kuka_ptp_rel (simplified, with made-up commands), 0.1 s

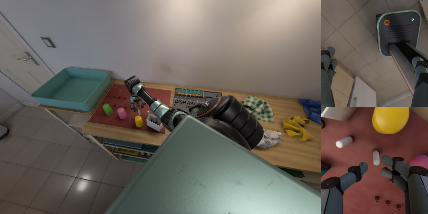R joints 27 15 79 14 -106 -65, 549 -348 958, 0 0 -100, 48 88 0, 22, tips 0 -20 146, 12 19 147, -12 19 147. L joints -50 14 133 11 -85 90, 145 259 867, -5 -4 -100, -16 -99 4, 126, tips 0 75 145, 12 -74 147, -12 -74 147. Torso joints 846. Base. Head -50 51. Camera 100 -59 1602, 40 -49 -78, -77 -64 0

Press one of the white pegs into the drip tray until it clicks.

R: PTP_REL {A1 -0.34, A2 -0.24, A3 -0.83, A4 -0.25, A5 1.17, A6 -0.14}
R: GRIP(25.4)
